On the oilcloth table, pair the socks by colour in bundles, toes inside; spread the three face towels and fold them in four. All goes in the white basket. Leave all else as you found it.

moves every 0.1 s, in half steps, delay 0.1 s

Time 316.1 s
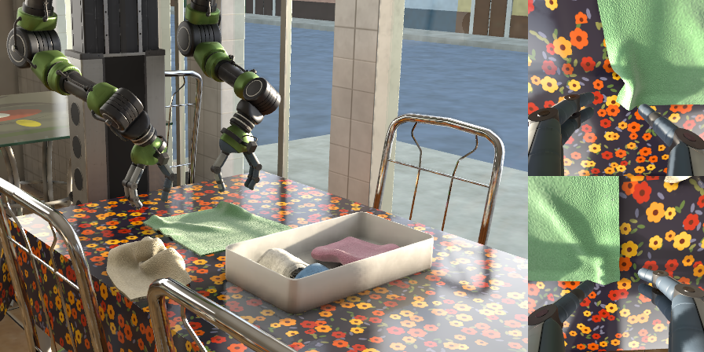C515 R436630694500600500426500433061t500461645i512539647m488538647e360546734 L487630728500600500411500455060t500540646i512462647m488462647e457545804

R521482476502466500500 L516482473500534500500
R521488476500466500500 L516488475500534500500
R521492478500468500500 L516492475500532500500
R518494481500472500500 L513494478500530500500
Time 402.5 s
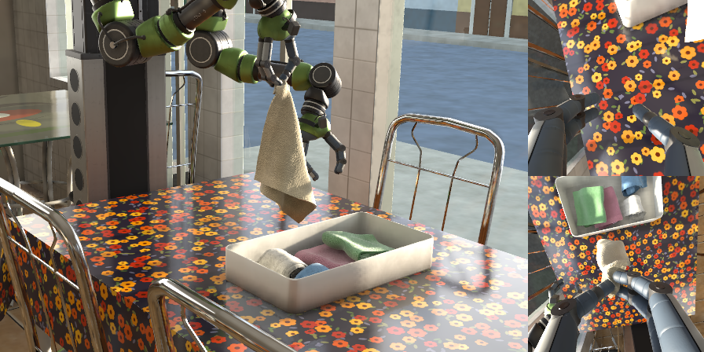C515 R510555670502600497415500447000t500490643i512504644m488505646e425539696 L543620725531590468407523472046t500532645i512469647m488469647e465550782

hold
hold
hold
R496498499
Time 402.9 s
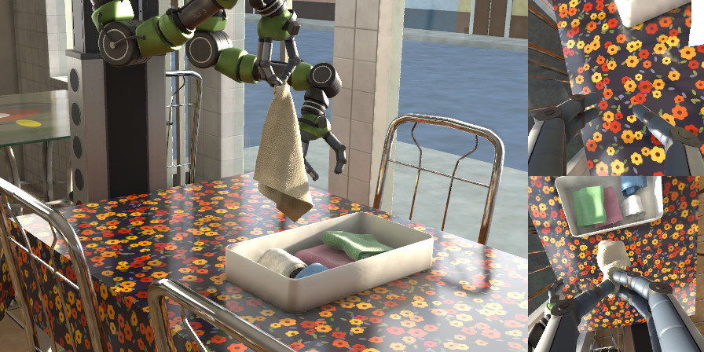C515 R510555670502600497415500447000t500490643i512504644m488505646e425539696 L543620725531590468407523472046t500532645i512469647m488469647e465550782

R488498489502504500500 L498498502500500502500
R476496479502506500500 L498498502499500504500
R459496463502512500500 L500498502498500508500
R447496452500518498500 L500498500498500510500
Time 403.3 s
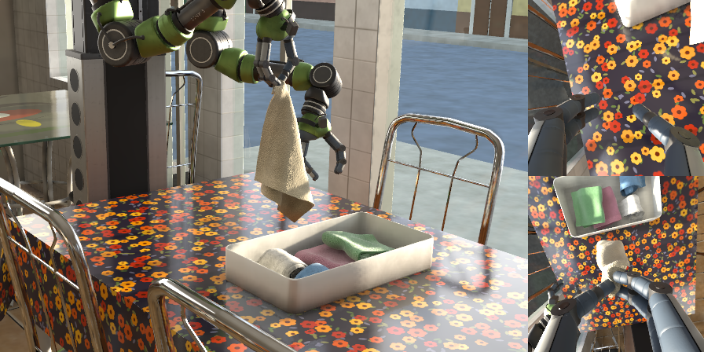C515 R509555669502600497414500448000t500490643i512504644m488505646e424539695 L543620725530590468406522472046t500532645i512469647m488469647e465550782

R440496444500522498500 L500498502498498512500
R436498444500526498500 L500500502498496510500
R436498444500526500500 L499500504498496508500
R434500445500528500500 L503498505499496506500
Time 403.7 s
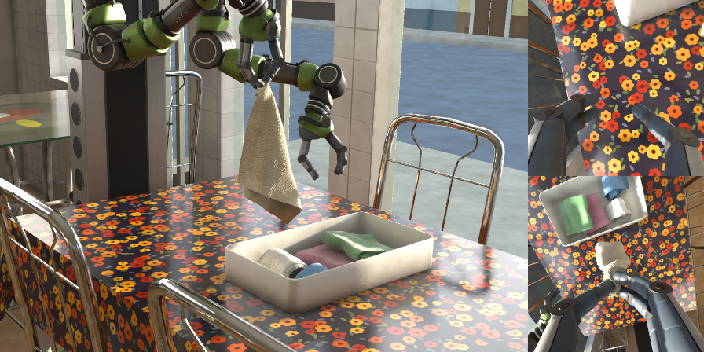C515 R499555660502600498409501459000t500490643i512504644m488505646e418541694 L543620725525591467405515471046t500532645i512469647m488469647e468550781

R434502445500528500500 L505498507499496506500
R437508450500530500500 L504498509501496506500
R452524467502528500500 L506500511505494507500
R472540488502526502500 L507498516507492508500
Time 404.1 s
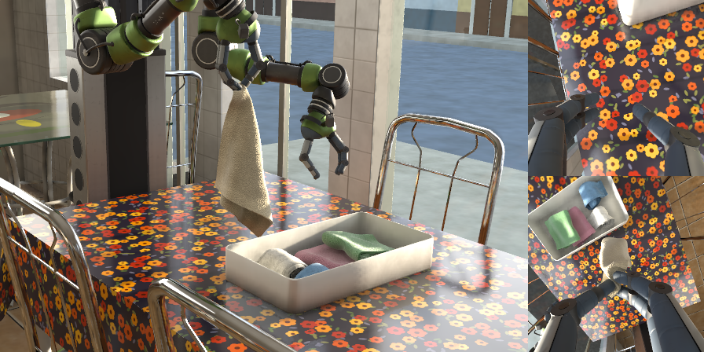C515 R488555650502600498403502475000t500490643i512504644m488505646e411543693 L544620726522592467406511469046t500532645i512469647m488469647e469551780

R491558512504518503500 L509498516509492508500
R504566529504512503500 L508498518507492508500
R510568541504506503500 L507498516507494506500
R513568546 L505498515505494505500
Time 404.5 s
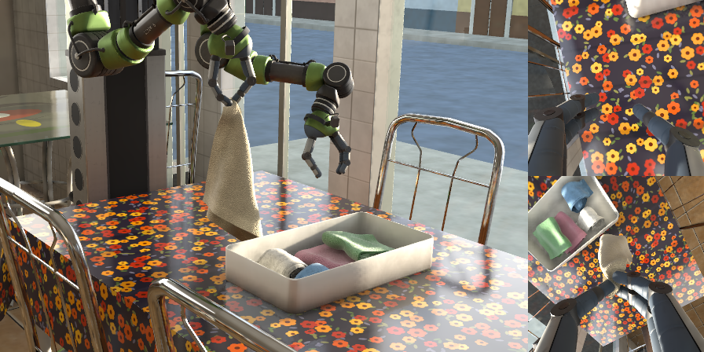C515 R486564650501600500401501487000t500490643i512504644m488505646e407546697 L546620728519594472407508465046t500532645i512469647m488469647e472551779

R512566548 L505498513505496505500
R512566550 L505498513505496505500
R512564552 L505500513505496503500
R513562556 L503498513504496503500
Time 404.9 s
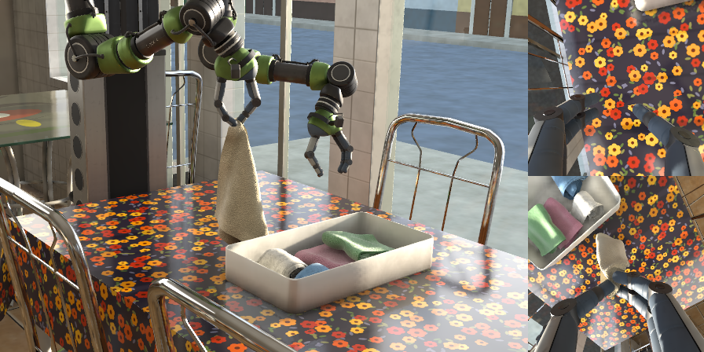C515 R488576658500600500401500488000t500490643i512504644m488505646e403548702 L547620731517596476408506462046t500532645i512469647m488469647e473551778

R513560556 L504498511504496503500
R512558558 L506498511
R512558558 L506498511504498503500
R513558556 L506498511504498503500
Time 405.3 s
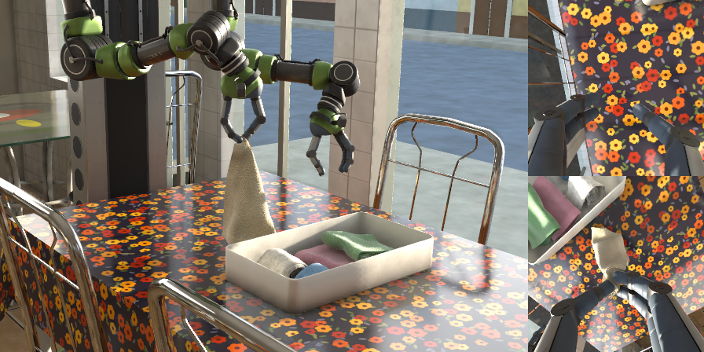C515 R491587667499600500401499488000t500490643i512504644m488505646e399549706 L548620733515596478408506460046t500532645i512469647m488469647e474551778

R513560556 L504498511504496503500
R513558556 L504498511504496503500
R513560556 L504498511503496505500
R511560555 L504498511503496505500
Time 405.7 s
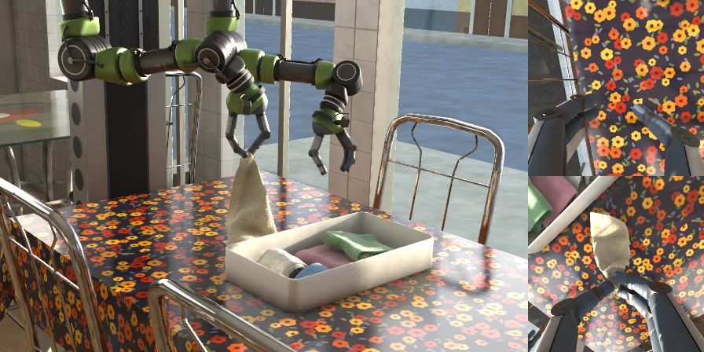C515 R494598677500600500401500488000t500490643i512504644m488505646e397549709 L549620735514597481409505459046t500532645i512469647m488469647e476551777

R513560556 L505498513504496503500
R513558556 L505498513504496503500
R513558556500498498500 L506498511504496503500
R512558558500496498500 L504500511504496503500
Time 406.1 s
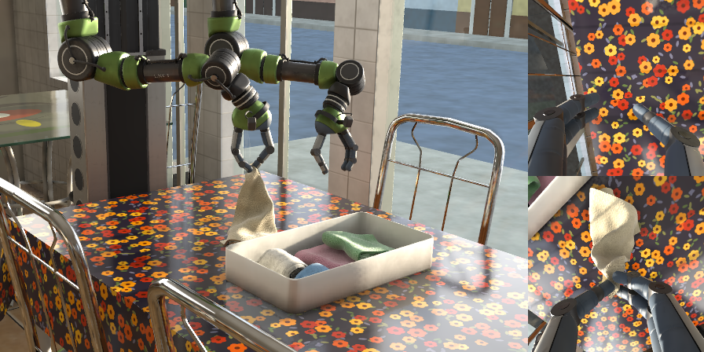C515 R497610688499600500401499488000t500490643i512504644m488505646e397550711 L551620737512598483410503456046t500532645i512469647m488469647e478551777

R514558558 L504500511504494503500
R514556558500496500500 L504498511504494503500
R514556558 L504498511504494503500
R514554560500496498500 L502498509502496502500
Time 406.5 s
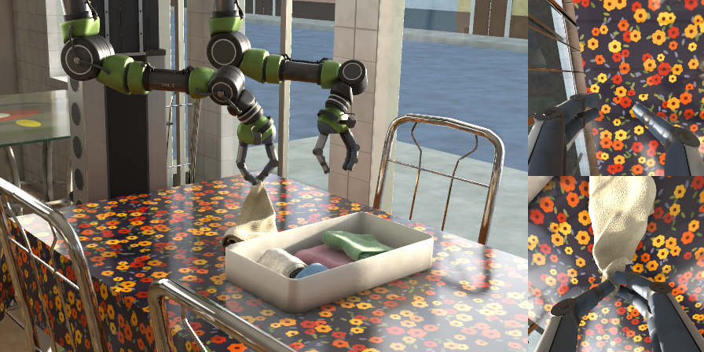C515 R499619697500600500401500486000t500490643i512504644m488505646e398549712 L552620739511598485411503454046t500532645i512469647m488469647e479551777

R515552563500496498500 L502498509502496502500
R515550563500496498500 L502498509502494502500
R515550563500494500500 L502498509504494503500
R515550563502494500500 L502498509502494502500
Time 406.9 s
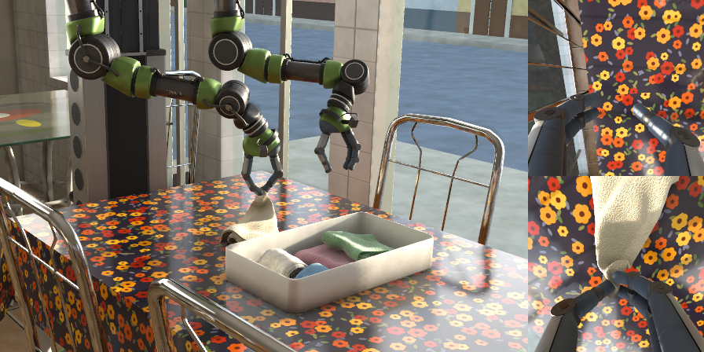C515 R502629708500600500401500484000t500490643i512504644m488505646e402549713 L553620740509599487413502451046t500532645i512469647m488469647e480550777

R514544560502494498500 L503498507502494502500
R513540556500494498500 L501498506502494502500
R509530547
R507522534500496500500 L499498504
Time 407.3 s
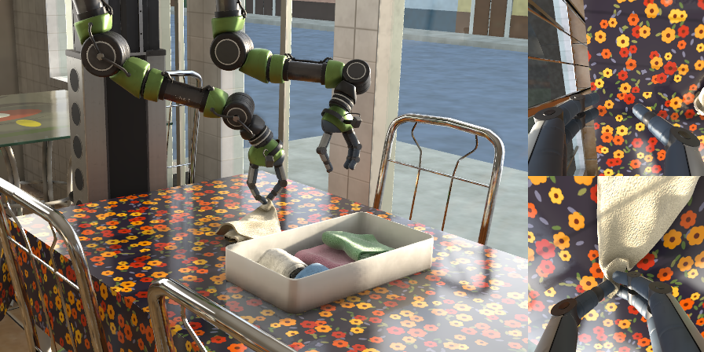C515 R505637718500600500402500480000t500490643i512504644m488505646e408547715 L553620742508599488415501448046t500532645i512469647m488469647e481550776

R502512521 L498498502500498500500
hold
hold
hold
